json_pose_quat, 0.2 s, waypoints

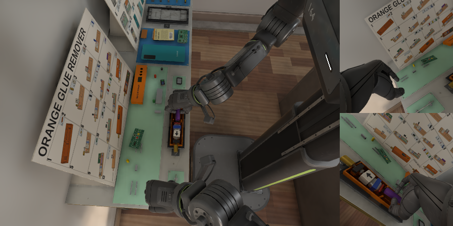R 349 -40 27, -1 -10 -100, 100 -6 0, 4, tips 14 26 91, 16 49 92, 5 37 53, -9 36 47, -18 35 43. L 383 221 128, 1 -21 -98, -100 0 -1, 9, tips 12 -24 105, 13 -55 105, 6 -36 62, -8 -34 55, -18 -32 50. Base. Camera 369 298 687, 1 -45 -89, -100 -6 2
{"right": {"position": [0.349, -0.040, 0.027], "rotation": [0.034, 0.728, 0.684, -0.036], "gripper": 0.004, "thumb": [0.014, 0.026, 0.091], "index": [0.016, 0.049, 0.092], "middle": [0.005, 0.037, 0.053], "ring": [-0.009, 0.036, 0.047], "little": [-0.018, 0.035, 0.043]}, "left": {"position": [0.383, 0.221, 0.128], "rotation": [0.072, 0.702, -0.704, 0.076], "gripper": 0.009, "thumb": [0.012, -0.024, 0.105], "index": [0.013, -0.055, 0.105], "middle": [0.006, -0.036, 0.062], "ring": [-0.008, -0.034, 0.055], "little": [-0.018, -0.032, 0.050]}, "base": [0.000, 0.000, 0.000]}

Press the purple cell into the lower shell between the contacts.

{"right": {"position": [0.349, -0.039, 0.025], "rotation": [0.020, 0.729, 0.684, -0.019], "gripper": 0.000, "thumb": [0.016, 0.033, 0.088], "index": [0.017, 0.042, 0.087], "ring": [-0.009, 0.036, 0.046]}, "left": {"position": [0.382, 0.221, 0.128], "gripper": 0.010, "thumb": [0.012, -0.023, 0.105], "index": [0.012, -0.054, 0.105], "middle": [0.006, -0.036, 0.061]}}
